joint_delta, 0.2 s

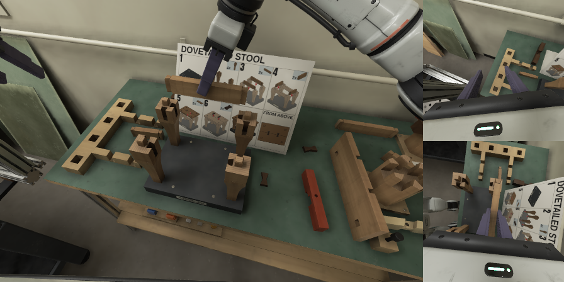R joints 87 13 -65 77 -93 94 -14, 522 31 282, 7 33 -94, 98 -22 0, 17. L joints 137 79 -123 112 -103 77 51, 512 444 311, 55 17 -82, 30 -95 0, 66. Torso joints 373. Base. Head 2 52. Camera 145 3 555, 62 2 -79, 3 -100 0

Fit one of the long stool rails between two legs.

R479505489512489482496483 L500501500500500500500500 B500500500
